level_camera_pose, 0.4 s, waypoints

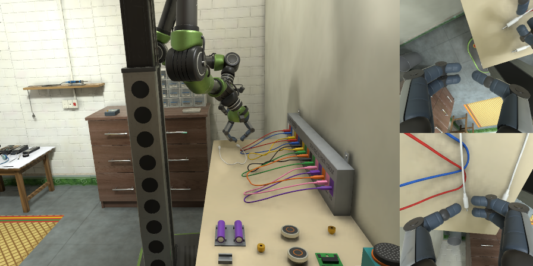R 143 396 1247, -2 100 0, -99 -2 -16, 16, tips 0 -17 130, 12 16 130, -12 16 130. L 115 309 1394, 5 100 4, -53 6 -85, 17, tips 0 18 129, 12 -17 131, -12 -17 131. Base. Camera 1225, -1 27 96, 100 5 0
R536599562498600500401498484016t500500500i500500500m500500500 L529577599505600504447506415017t500500500i500500500m500500500 B500500500

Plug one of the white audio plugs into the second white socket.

R536607562498600500401498484016 Lm500501500
